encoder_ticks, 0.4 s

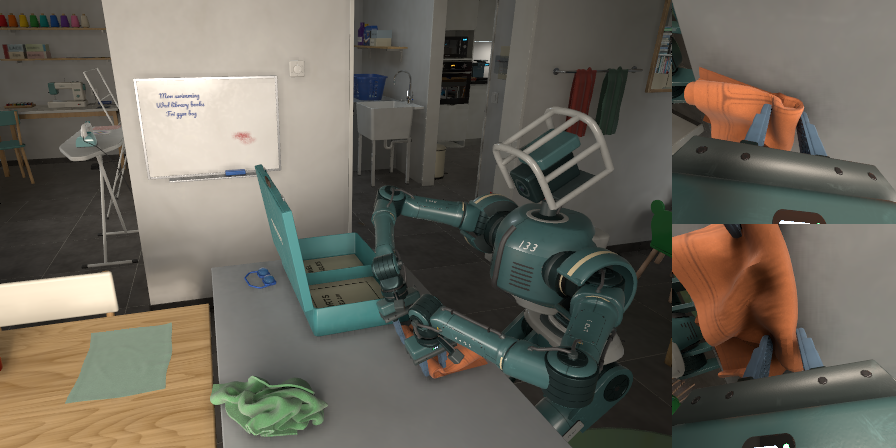R joints 102 22 -110 98 -59 70 -24, 384 -19 801, -30 19 -93, 95 2 -30, 34. L joints 83 43 -86 107 106 -85 -23, 382 117 802, -28 -25 -93, 95 4 -30, 36. Torso joints 245. Base. Camera 861 990 1550, -24 -90 -36, -97 26 0
3212,2299,799,3157,1381,2839,1771,34,2994,2542,1069,3265,3256,1081,1787,36,245,0,0,2048

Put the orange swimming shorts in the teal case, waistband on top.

3211,2302,799,3163,1380,2838,1773,25,2993,2539,1068,3266,3260,1077,1789,26,245,0,0,2048
